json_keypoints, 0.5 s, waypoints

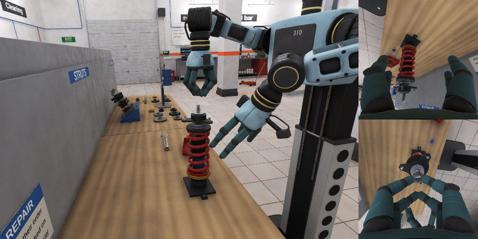R 482 47 1134, -1 -1 -100, -99 -15 1, 12, tips 18 -14 129, 19 14 130, -19 5 126, -19 -5 126. L 445 221 1029, 26 -45 -85, 86 50 0, 112, tips 19 66 131, 19 -66 131, -19 -66 131, -19 66 131. Base. Camera 696 688 1264, -20 -93 -31, -97 22 -3
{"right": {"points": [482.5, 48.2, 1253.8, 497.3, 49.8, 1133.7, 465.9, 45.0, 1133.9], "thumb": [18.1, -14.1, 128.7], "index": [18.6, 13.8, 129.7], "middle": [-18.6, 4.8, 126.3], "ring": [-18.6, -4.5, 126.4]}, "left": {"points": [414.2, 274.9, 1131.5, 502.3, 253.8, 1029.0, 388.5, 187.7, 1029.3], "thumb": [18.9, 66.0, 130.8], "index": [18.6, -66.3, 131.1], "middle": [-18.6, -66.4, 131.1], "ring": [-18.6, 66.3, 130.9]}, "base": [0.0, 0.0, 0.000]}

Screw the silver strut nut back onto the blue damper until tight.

{"right": {"points": [481.8, 55.2, 1234.2, 491.9, 57.0, 1114.2, 472.1, 53.7, 1114.2], "thumb": [18.2, 13.0, 113.6], "index": [18.6, -27.2, 98.7], "middle": [-18.6, -26.2, 101.3], "ring": [-18.6, 26.5, 101.4]}, "left": {"points": [414.5, 273.2, 1132.4, 502.7, 252.5, 1029.8, 388.8, 186.3, 1029.9], "thumb": [19.0, 65.8, 130.9], "index": [18.6, -66.5, 130.6], "middle": [-18.6, -66.5, 130.6], "ring": [-18.6, 67.0, 130.3]}}
